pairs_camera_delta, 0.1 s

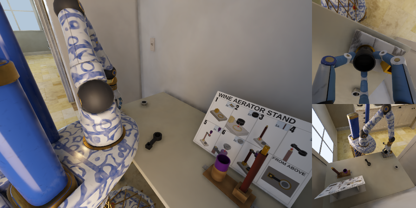R -263 38 908, 0 87 49, -50 -43 75, 47, tips 0 -31 146, 28 16 146, -27 16 146. Base. Camera 562, 1 -87 -50

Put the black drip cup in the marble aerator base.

position x=-3 y=+4 z=+2 rotation rx=+0.0 ry=-0.2 rz=+0.2 grip=-15 thumb thumb_x=+0 thumb_y=+15 thumb_z=-5 index index_x=-19 index_y=-11 index_z=-8 middle middle_x=+18 middle_y=-12 middle_z=-8 | base forward=+0 left=+0 turn_left=+0.0
